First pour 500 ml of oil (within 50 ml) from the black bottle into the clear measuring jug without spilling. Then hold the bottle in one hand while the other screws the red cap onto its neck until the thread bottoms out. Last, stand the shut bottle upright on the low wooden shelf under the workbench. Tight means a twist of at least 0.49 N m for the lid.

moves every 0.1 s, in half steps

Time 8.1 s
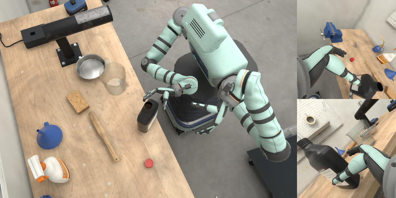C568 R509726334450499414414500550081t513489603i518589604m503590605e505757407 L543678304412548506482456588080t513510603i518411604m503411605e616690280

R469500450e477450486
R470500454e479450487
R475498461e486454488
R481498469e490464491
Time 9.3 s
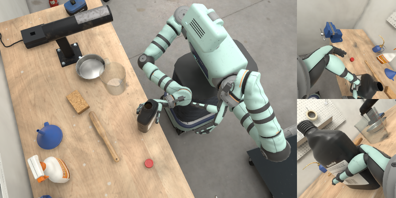C568 R502727321450499413413500550081t513489603i518584605m503585605e501744403 L543678304412548506483456588080t513510603i518411604m503411605e616690280

Ri500495500m500495500
Ri500495500m500495500
Ri500495500m500495500
Ri500495500m500495500
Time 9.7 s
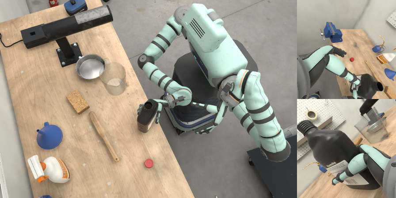C568 R502727321450499413413500550076t513489603i518577605m504579605e501744403 L543678304412548506483456588080t513510603i518411604m503411605e616690280

Ri500495500m500495500
Ri500495500m500495500
Ri500495500m500495500
Ri500495500m500495500
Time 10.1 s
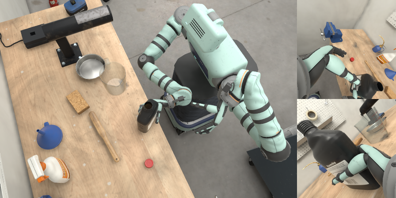C568 R502727321450499413413500550070t513489603i518572605m504572605e501744403 L543678304412548506483456588080t513510603i518411604m503411605e616690280

Ri500495500m500495500
Ri500501500m500495500
R501496502t500513503i500495500m500498500
R501496502500500500500t500531504i500484498m500493499
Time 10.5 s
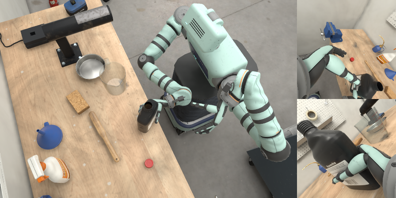C568 R501727321450499413413500550062t513495605i518570605m504570606e501744403 L543678304412548506483456588080t513510603i518411604m503411605e616690280

Rt502546499i499473494m500487497
Rt502541496i499471492m500484495
Rt502537493i499469491m500482495
hold
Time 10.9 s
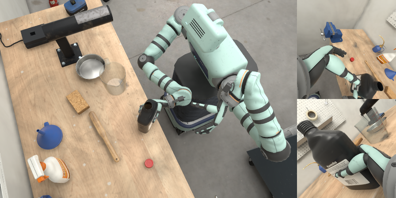C568 R501727321450499413413500550051t512505606i516568605m503569605e501744403 L543678304412548506482456588080t513510603i518411604m503411605e616690280

hold
hold
hold
hold
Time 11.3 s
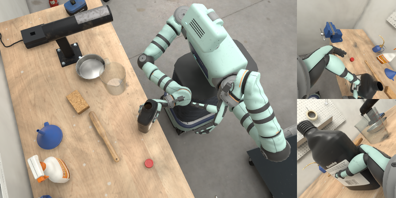C568 R501727321450499413413500550051t512504606i516567605m503568605e501744403 L543678304412548506482456588080t513510603i518411604m503411605e617690280

R503480503
R502458506
R498436520498498501500
R495424539500496500500
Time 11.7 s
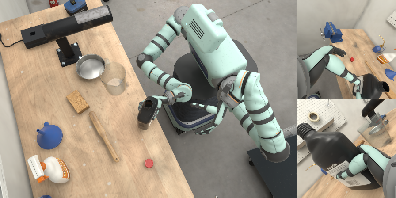C568 R501718323451500413413500549051t509504605i515567605m502567605e500742403 L543678304412548507483456588080t513510603i518411604m503411605e617690280

R490424554500492500500
R486430564498490501500t507538495m501485496
R483432568498490501500
R483434568498492501500
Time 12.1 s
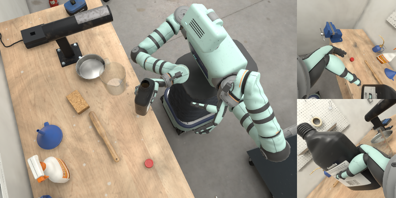C568 R497703337458500409409500542051t509503606i515567605m502567605e492739410 L543678304412548507483456588080t513510603i518411604m503411605e617690280

R485438563498492501500
R488444555499492503500
R493456542t507537494
R494470528500498500500
